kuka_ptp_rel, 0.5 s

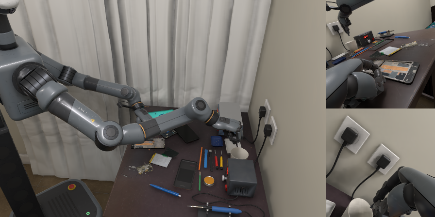R joints 25 50 -12 65 2 -55 66, 659 -640 882, 22 -29 -93, 57 -74 36, 0, tips 16 41 124, 24 51 125, 6 44 67, -13 41 60. L joints 45 2 -56 65 78 -48 -28, 475 -232 732, -28 -29 -92, -25 94 -22, 0, tips 36 -78 95, 30 -110 120, 6 -40 65, -13 -37 59. Torso joints 611. Camera -87 -1131 1620, 50 66 -57, 79 -61 0

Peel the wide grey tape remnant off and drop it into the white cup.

R: PTP_REL {A1 4.52, A2 -2.20, A3 -2.44, A4 -11.24, A5 -1.57, A6 6.96, A7 0.93}
R: GRIP(0.2)
L: PTP_REL {A1 0.03, A2 -0.04, A3 0.01, A4 -0.10, A5 0.05, A6 0.00, A7 -0.06}
L: SET_index({index_x 0.0, index_y 0.1, index_z 1.0})
